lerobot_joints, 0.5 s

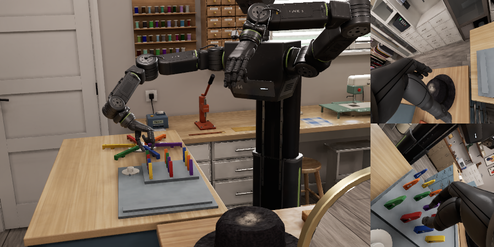R joints 88 46 -115 68 144 -81 -136, 495 -246 106, 7 26 -96, -74 66 12, 11, tips 12 23 105, 13 56 106, 5 36 63, -8 34 56, -18 33 50. L joints 134 47 -117 108 88 -68 60, 539 185 395, 0 0 -100, -100 0 0, 81, tips 13 10 103, 18 -89 104, 3 -90 105, -11 -90 102, -24 -88 86. Torso joints 872. Base. Camera 1495 783 557, -74 -62 -24, -63 77 -4
{"right_j1.pos": 87.8, "right_j2.pos": 46.0, "right_j3.pos": -115.4, "right_j4.pos": 68.4, "right_j5.pos": 144.2, "right_j6.pos": -80.7, "right_j7.pos": -136.2, "right_grip.pos": 14, "right_thumb_x.pos": 12.2, "right_thumb_y.pos": 22.7, "right_thumb_z.pos": 104.8, "right_index_x.pos": 12.5, "right_index_y.pos": 56.4, "right_index_z.pos": 105.6, "right_middle_x.pos": 5.5, "right_middle_y.pos": 36.3, "right_middle_z.pos": 62.5, "right_ring_x.pos": -8.3, "right_ring_y.pos": 33.7, "right_ring_z.pos": 55.9, "right_little_x.pos": -17.9, "right_little_y.pos": 32.8, "right_little_z.pos": 50.1, "left_j1.pos": 134.3, "left_j2.pos": 46.7, "left_j3.pos": -116.6, "left_j4.pos": 107.6, "left_j5.pos": 88.3, "left_j6.pos": -68.2, "left_j7.pos": 60.0, "left_grip.pos": 100, "left_thumb_x.pos": 12.6, "left_thumb_y.pos": 10.4, "left_thumb_z.pos": 103.3, "left_index_x.pos": 17.7, "left_index_y.pos": -89.0, "left_index_z.pos": 104.3, "left_middle_x.pos": 3.3, "left_middle_y.pos": -89.5, "left_middle_z.pos": 105.2, "left_ring_x.pos": -10.5, "left_ring_y.pos": -90.1, "left_ring_z.pos": 102.1, "left_little_x.pos": -23.7, "left_little_y.pos": -87.9, "left_little_z.pos": 85.7, "t1.pos": 872.4, "forward.pos": 0.0, "left.pos": 0.0, "turn_left.pos": 0.0}

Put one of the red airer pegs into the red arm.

{"right_j1.pos": 86.8, "right_j2.pos": 44.9, "right_j3.pos": -115.6, "right_j4.pos": 67.0, "right_j5.pos": 144.5, "right_j6.pos": -80.5, "right_j7.pos": -137.6, "right_grip.pos": 14, "right_thumb_x.pos": 12.3, "right_thumb_y.pos": 22.5, "right_thumb_z.pos": 104.8, "right_index_x.pos": 12.3, "right_index_y.pos": 56.8, "right_index_z.pos": 105.6, "right_middle_x.pos": 5.5, "right_middle_y.pos": 36.3, "right_middle_z.pos": 62.5, "right_ring_x.pos": -8.3, "right_ring_y.pos": 33.7, "right_ring_z.pos": 56.4, "right_little_x.pos": -17.3, "right_little_y.pos": 32.8, "right_little_z.pos": 49.6, "left_j1.pos": 134.3, "left_j2.pos": 46.7, "left_j3.pos": -116.5, "left_j4.pos": 107.4, "left_j5.pos": 88.4, "left_j6.pos": -68.2, "left_j7.pos": 59.9, "left_grip.pos": 100, "left_thumb_x.pos": 12.6, "left_thumb_y.pos": 10.4, "left_thumb_z.pos": 103.3, "left_index_x.pos": 17.7, "left_index_y.pos": -89.0, "left_index_z.pos": 104.3, "left_middle_x.pos": 3.3, "left_middle_y.pos": -89.5, "left_middle_z.pos": 105.2, "left_ring_x.pos": -10.5, "left_ring_y.pos": -90.1, "left_ring_z.pos": 102.1, "left_little_x.pos": -23.7, "left_little_y.pos": -87.9, "left_little_z.pos": 85.7, "t1.pos": 872.2, "forward.pos": 0.1, "left.pos": 0.0, "turn_left.pos": 0.0}
